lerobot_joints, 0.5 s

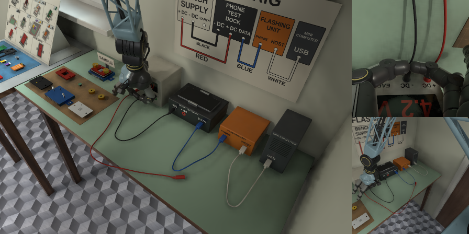R joints 1 51 18 109 -27 13 -69, 697 184 32, 14 16 -98, -25 96 12, 0, tips 0 -13 159, 30 100 174, 0 8 161, -30 99 175. Torso joints 580. Camera 248 -457 676, 52 50 -69, 71 -70 3
{"j1.pos": 0.8, "j2.pos": 50.6, "j3.pos": 17.5, "j4.pos": 109.4, "j5.pos": -26.5, "j6.pos": 13.0, "j7.pos": -69.3, "grip.pos": 0, "thumb_x.pos": 0.0, "thumb_y.pos": -12.8, "thumb_z.pos": 159.2, "index_x.pos": 30.3, "index_y.pos": 100.3, "index_z.pos": 174.0, "middle_x.pos": 0.0, "middle_y.pos": 8.3, "middle_z.pos": 160.5, "ring_x.pos": -30.3, "ring_y.pos": 98.8, "ring_z.pos": 174.9, "t1.pos": 580.0}

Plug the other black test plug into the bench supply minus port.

{"j1.pos": 0.8, "j2.pos": 50.3, "j3.pos": 17.2, "j4.pos": 110.0, "j5.pos": -26.8, "j6.pos": 11.8, "j7.pos": -69.3, "grip.pos": 0, "thumb_x.pos": 0.0, "thumb_y.pos": 3.7, "thumb_z.pos": 148.0, "index_x.pos": 30.3, "index_y.pos": 94.6, "index_z.pos": 175.7, "middle_x.pos": 0.0, "middle_y.pos": -15.1, "middle_z.pos": 144.1, "ring_x.pos": -30.3, "ring_y.pos": 95.6, "ring_z.pos": 176.3, "t1.pos": 580.2}
